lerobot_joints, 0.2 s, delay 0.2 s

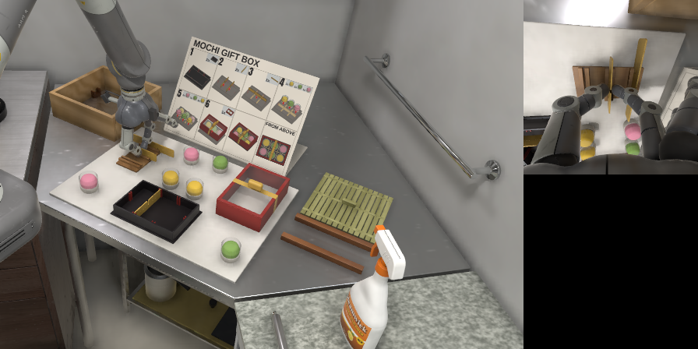R joints -6 40 0 110 -8 27 -2, 595 49 46, 11 0 -99, 99 2 11, 3, tips 0 -15 176, 30 124 157, 0 12 178, -30 124 157. Torso joints 845. Camera -260 -666 845, 73 29 -62, 45 -88 12
{"j1.pos": -5.7, "j2.pos": 39.8, "j3.pos": -0.2, "j4.pos": 110.4, "j5.pos": -7.9, "j6.pos": 27.4, "j7.pos": -1.7, "grip.pos": 2, "thumb_x.pos": 0.0, "thumb_y.pos": -14.5, "thumb_z.pos": 175.7, "index_x.pos": 30.3, "index_y.pos": 124.3, "index_z.pos": 157.1, "middle_x.pos": 0.0, "middle_y.pos": 12.1, "middle_z.pos": 178.0, "ring_x.pos": -30.3, "ring_y.pos": 124.4, "ring_z.pos": 157.0, "t1.pos": 844.9}

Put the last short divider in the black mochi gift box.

{"j1.pos": -5.7, "j2.pos": 39.0, "j3.pos": -0.2, "j4.pos": 110.6, "j5.pos": -8.1, "j6.pos": 28.1, "j7.pos": -1.9, "grip.pos": 0, "thumb_x.pos": 0.0, "thumb_y.pos": -9.5, "thumb_z.pos": 174.1, "index_x.pos": 30.3, "index_y.pos": 122.3, "index_z.pos": 159.1, "middle_x.pos": 0.0, "middle_y.pos": 4.5, "middle_z.pos": 175.5, "ring_x.pos": -30.3, "ring_y.pos": 122.5, "ring_z.pos": 159.0, "t1.pos": 844.9}
